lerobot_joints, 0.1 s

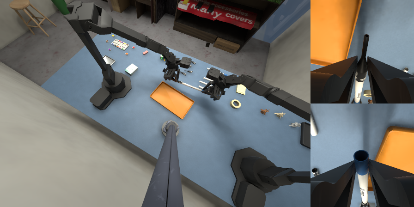R joints 54 14 101 27 46 -59, 288 -49 99, -4 48 -88, -99 -12 -2, 13. L joints 51 1 121 32 35 -54, 270 118 94, 4 -53 -85, 99 14 -4, 10. Camera -113 30 642, 30 20 -93, 54 -84 0
{"right_j1.pos": 53.7, "right_j2.pos": 13.8, "right_j3.pos": 101.3, "right_j4.pos": 26.5, "right_j5.pos": 45.7, "right_j6.pos": -59.2, "right_grip.pos": 20, "left_j1.pos": 50.5, "left_j2.pos": 0.8, "left_j3.pos": 121.4, "left_j4.pos": 32.1, "left_j5.pos": 35.2, "left_j6.pos": -53.7, "left_grip.pos": 16}

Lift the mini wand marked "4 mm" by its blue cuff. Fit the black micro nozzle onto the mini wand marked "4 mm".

{"right_j1.pos": 53.7, "right_j2.pos": 13.8, "right_j3.pos": 101.3, "right_j4.pos": 26.5, "right_j5.pos": 45.7, "right_j6.pos": -59.2, "right_grip.pos": 14, "left_j1.pos": 50.7, "left_j2.pos": 1.0, "left_j3.pos": 121.1, "left_j4.pos": 31.9, "left_j5.pos": 35.2, "left_j6.pos": -53.4, "left_grip.pos": 10}
